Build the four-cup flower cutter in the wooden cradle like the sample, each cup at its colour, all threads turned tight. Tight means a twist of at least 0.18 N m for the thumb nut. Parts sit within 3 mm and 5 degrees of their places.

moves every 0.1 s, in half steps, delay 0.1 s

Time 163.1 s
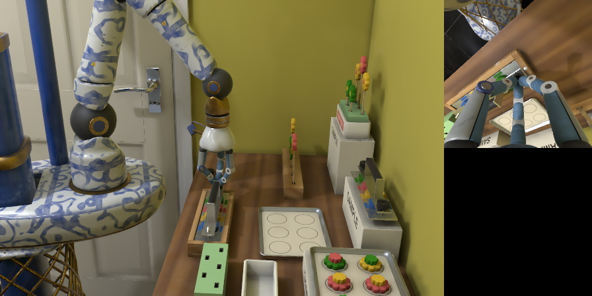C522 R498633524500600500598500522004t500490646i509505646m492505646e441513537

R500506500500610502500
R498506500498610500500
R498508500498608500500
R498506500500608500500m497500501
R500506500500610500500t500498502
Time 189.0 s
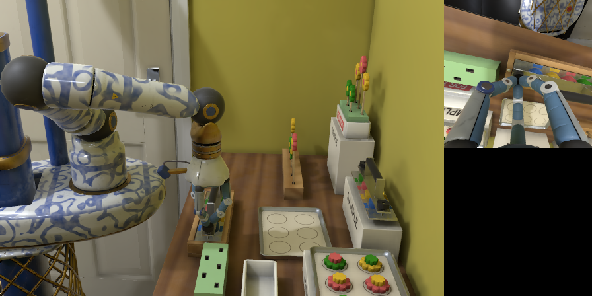C522 R492631473500600501529499596005t500490647i509505647m491505646e414552458

R500500500500382500500
R500500500500384500500
R500500502500384500500e501510496
R500504500500398500500e502498502
R500512500500424500500e501490504
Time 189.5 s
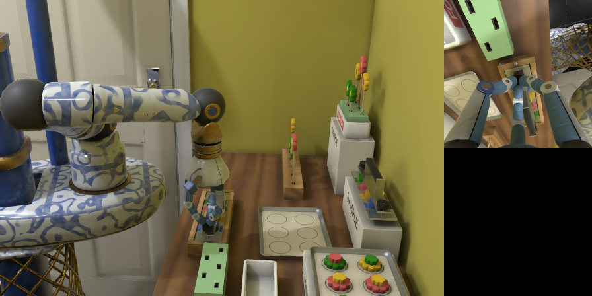C522 R492631473500600500429499570005t500490647i509505647m491505646e414561454

R500516500500458500500e500494502
R500508500500482498500
hold
hold
R500506502500506502500
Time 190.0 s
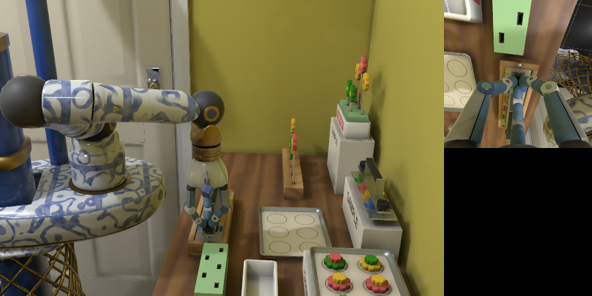C522 R492633473500600500412500547005t500490646i509506646m491505646e414560454

R500506502500542502500
R500508502500584500500t500499501m500500501
R500508500500606500500
R500506500500612500500
R500506500500612500500t500498501
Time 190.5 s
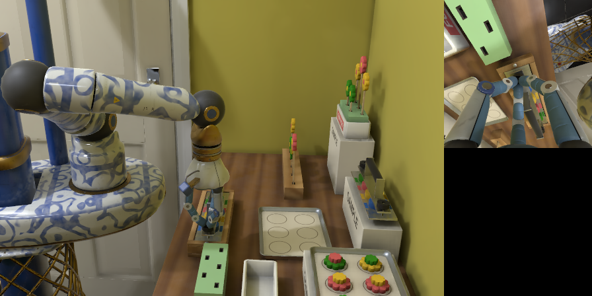C522 R492633473500600500453500589004t500491646i510505646m492506646e414554457

R500508500500612500500
R500508500500612500500
R500506500500612500500i500501501m498499501
R500506500500612502500t500497501m497499501
R500508500500612502500
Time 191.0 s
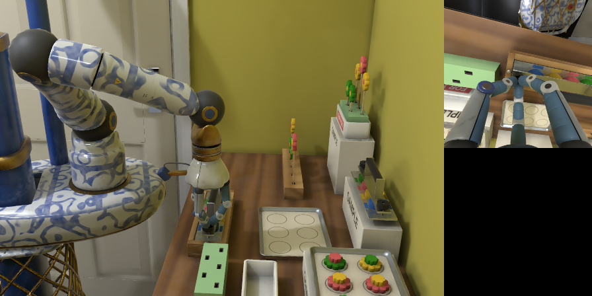C522 R492632473500600500550500587003t500490646i509504646m493505646e416542465

R500508500500612500500i500502501
R500508500500612500500i500503501m496500501
R500506500500612500500
R500506500500610500500i500504501
R500508500500610500500
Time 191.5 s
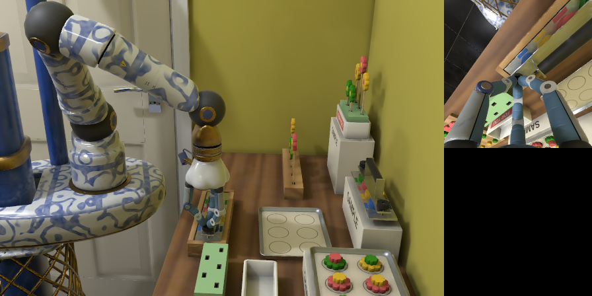C522 R492632473500600500599500513004t500490646i509504646m491505646e421531476

R500508500500612502500m497501502
R500506500498612502500
R500506500498612500500t500497502i501504502
R500508500498612500500
R500508500500612500500i501504502
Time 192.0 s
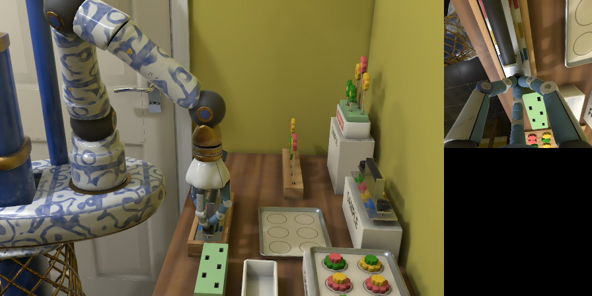C522 R492632473500600500557500418004t500490646i508505646m491505646e427523487

R500506500500612500500i502504502
R498506500500610500500
R498508500500612502500
R498508500498612502500m496501502
R498508502498612502500
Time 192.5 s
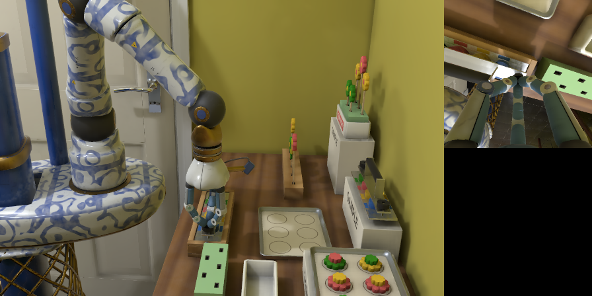C522 R492632473500600500470500405004t500490647i508505646m491505647e432519494

R498506502498612500500i503504502
R498506500500612500500
R498506502500606502500
R500508502500572502500
hold
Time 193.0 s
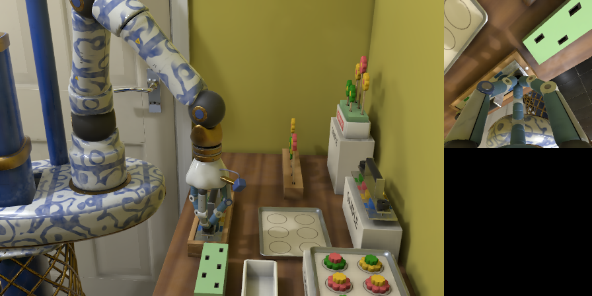C522 R492632473500600500404500473004t500490647i509505647m491505647e436518500

R498508500500508500500i503504501
hold
R500500500500498500500
R500498500500478500500e491504488
R500496502500452500500i501500501m497501501e477508470
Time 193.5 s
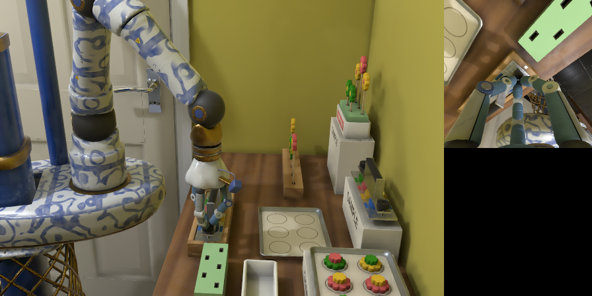C522 R492632473500600500402500482009t500488648i511508647m489505648e436517500

R498496500502422500500t500501499i498497499e467516452
R500496498502398500500t500502499m502500499
R502498498500386498500t500502499
R502500500500382498500m503499499
R500500500502382500500
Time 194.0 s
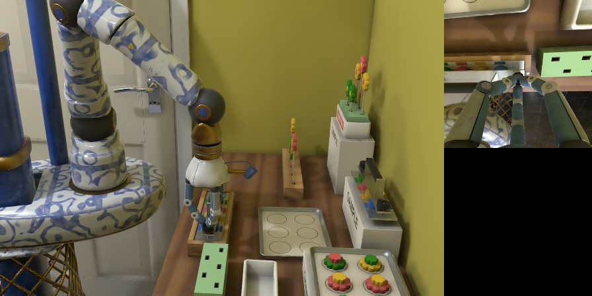C522 R492631473500600500448500415007t500489647i510506647m489506647e429521491

R500500500502382500500
R500500500500382500500
R500500500500384500500
R500500500502382500500
R500500500502382500500
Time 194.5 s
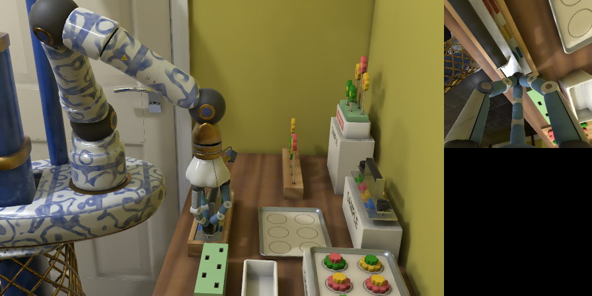C522 R492631473500600500551500414006t500489647i509506647m491505647e422528479

R500500500500382500500
R500500500500382500500
R500500498500384500500
R500500500500384500500
R500500500500382500500
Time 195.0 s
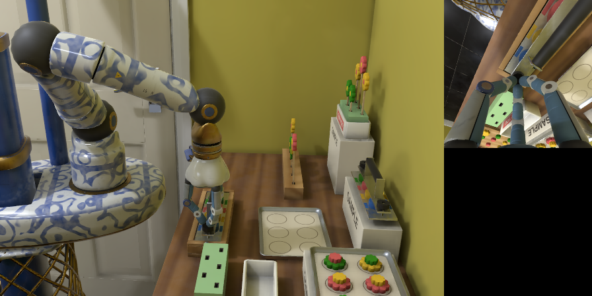C522 R492631473500600500600500506006t500489647i509506647m491505647e417539468

R500500500500382500500
R500502500502380500500e490552465
R500502500500382500500
R500500500500384500500e496548472
R500498500500384500500
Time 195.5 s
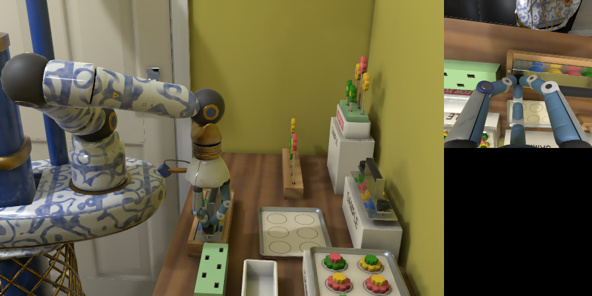C522 R492631473500600500540500592006t500489647i509506647m491505647e414551459

R500500500500384500500
R500500500500382500500
R500500500500382500500e500518492
R500500500500384500500
R500508502500408500500e502502498
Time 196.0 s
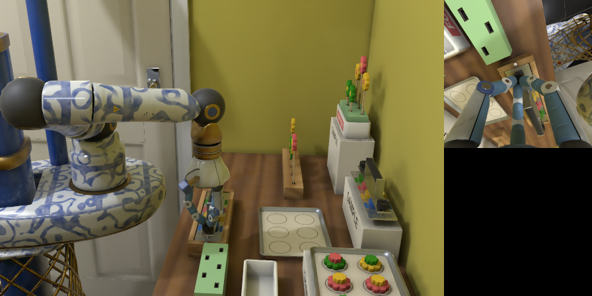C522 R492631473500600500438500578006t500489647i509506647m491505647e414561454

R500516500500440500500e500492502
R500512500500468500500e501492504
R500508500m500501500
hold
hold
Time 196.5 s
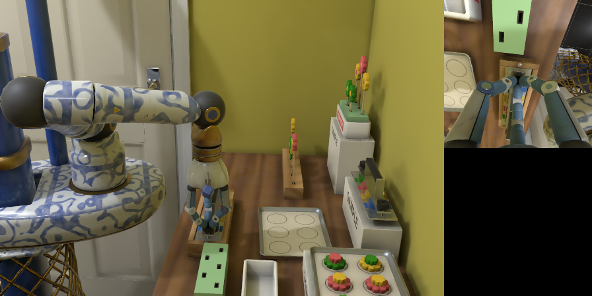C522 R492633473500600500412500548005t500489647i509506646m491504646e414560454

R500506500500518500500i500499501m500502501
R500506500500558500500t500501499
R500506500500594500500m500502501
R500508500500610500500
R500508500500612500500i500502501
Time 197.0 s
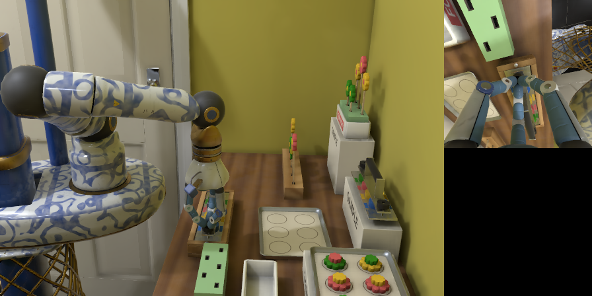C522 R492633473500600500443500582004t500489646i509503646m492506646e414556456

R500506500500612500500m498501501
R502506500500612500500i500503501
R502508500500612502500i500503502m497500502
R502506502500612502500i500504502
R502506502500612500500t500501500i500505502m496500502
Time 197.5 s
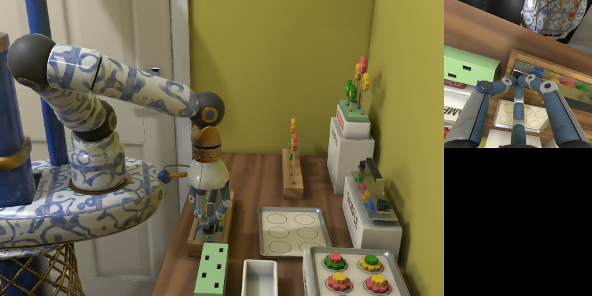C522 R492633473500600500539500592004t500489646i509503646m493506646e416544464

R502508500498612500500m496500502
R502508500500610500500i500506502m495500502
R502506500500612500500i501507502
R500506500500610500500
R502508500500612502500i502507502m495500502
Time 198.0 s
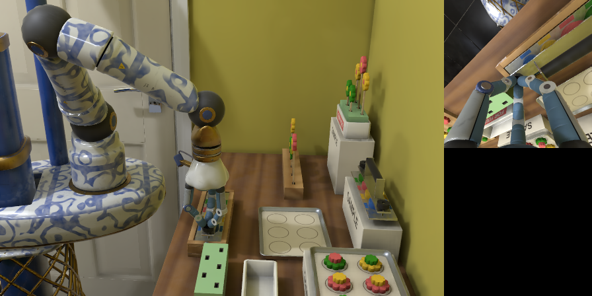C522 R492633473500600500599500516003t500489647i508503646m492505646e420532474

R500508500500612502500i502507502m495500502
R500506500500612500500t500502500m494500503
R500506500498612500500i503507503
R500506500498612502500t500502499
R500508500500610502500i504505503m494500503
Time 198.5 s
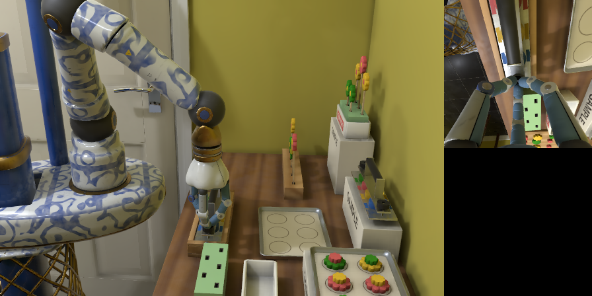C522 R492633473500600500566500425004t500489647i507506646m492506646e427524485

R500508500500612500500
R500506500500612500500t500502499i505505503
R500506500500610500500i505504503m493499503
R500508500500612500500i506504503
R498508500498614502500
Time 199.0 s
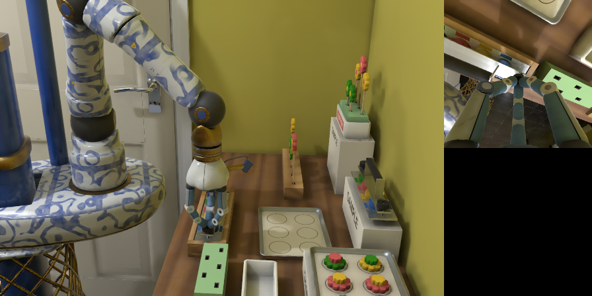C522 R492632473500600500472500404004t500490647i507507646m492506647e432520494

R498506500500612502500
R500506500500612502500i506503502
R500508500500612500500i507503502m493499502
R500508502498596500500t500499500
R500506502498556500500i506502503
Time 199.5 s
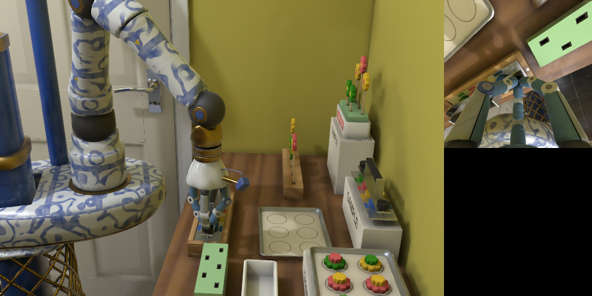C522 R492633473500600500404500471004t500491646i509507646m492505646e435518499

R500506500m492499503
Rt500498501m492500503
Rt500499501i505502503
R500498500500490500500
R500496500502466500500e483506479
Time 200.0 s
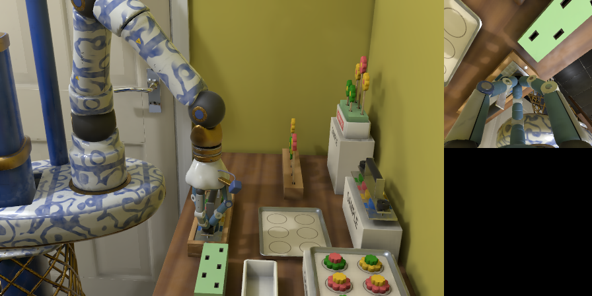C522 R492632473500600499401500484005t500490646i509506647m490504647e436518500

R500494502502436500500m496502502e468514456
R500496500502410500500i498499499m500502500e464518449
R500498500500390498500i496498498m505501498
R502500500502384498500m506500498
R500498500502384500500
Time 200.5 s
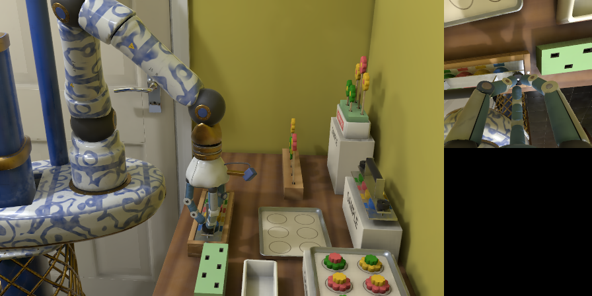C522 R492632473500600500439500421009t500489647i511506648m487506648e429521492

R500500498500382500500i498499499
R500500498500382500500
R500500500502382500500
R500500500502382500500e479528462
R500500500502382498500
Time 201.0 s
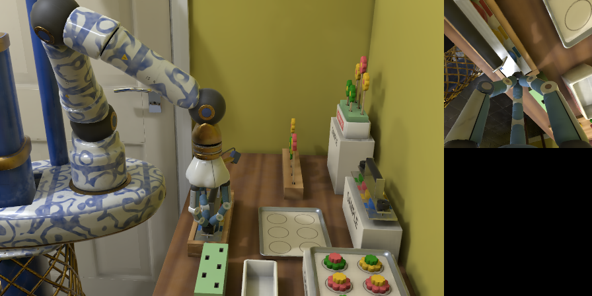C522 R492631473500600500542500409006t500489647i509505647m490505647e423527480

R500500500500382498500
R500500498500384500500
R500500500500384500500
R500500500500384500500
R500500500500384500500
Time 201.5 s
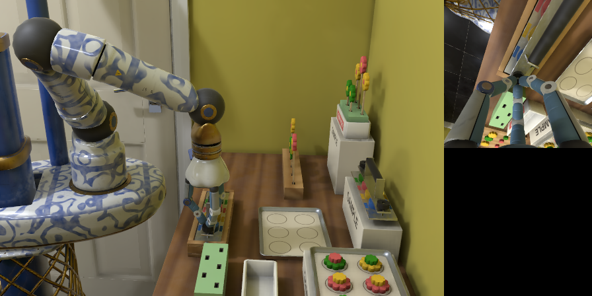C522 R492631473500600500599500485006t500489647i509505647m490505647e417537470

R500500500500380500500e489552459
R500500500500382500500
R500500500500382500500
R502500500500384500500e496546472
R500500500500384500500
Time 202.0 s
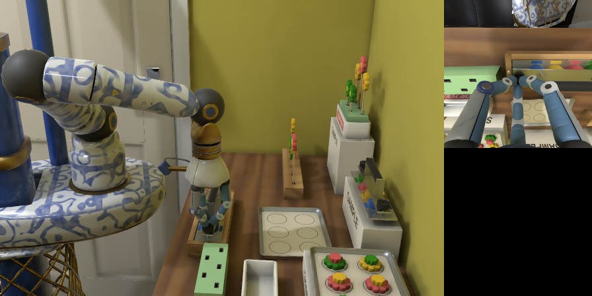C522 R492631473500600500550500587005t500489647i509505647m490505647e414550460

R500500500500384500500e499548476
R500500500500382500500
R500500500500382500500e501526487
R500500500500384500500e501510494
R500504502500394500500e501508496
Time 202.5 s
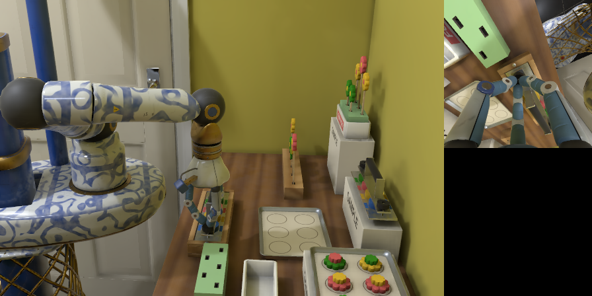C522 R492631473500600500446500584005t500489647i509505647m490505647e414561454

R500512500500424500500e500496502
R500514500500454500500e501492504
R500508500500480500500
R500506500m500501500
hold
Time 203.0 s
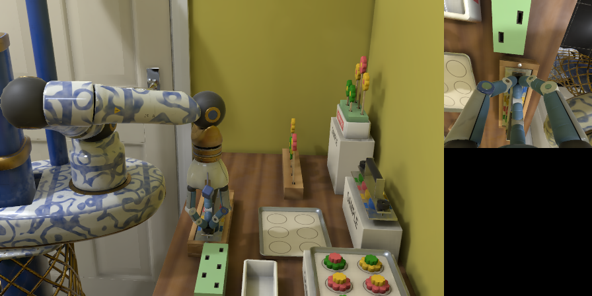C522 R492633473500600500412499548005t500489647i509505646m491504646e414561454

hold
R500506500500518498500m500502501
R500506500500558500500i501501501
R500506500500594500500m500502501
R500506500500608500500
R500508500500610500500
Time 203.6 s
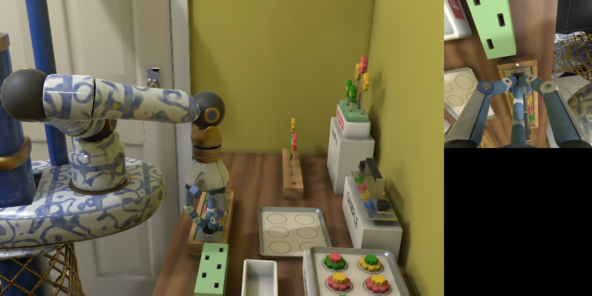C522 R492633473500600500436500576004t500489647i509504646m492505646e414556456

R500508500500614502500
R500506502500614502500i501503501
R502506500500612500500m498500502
R502506500500610500500i500504502m497500502
R500506500500612500500t500500499m496500502
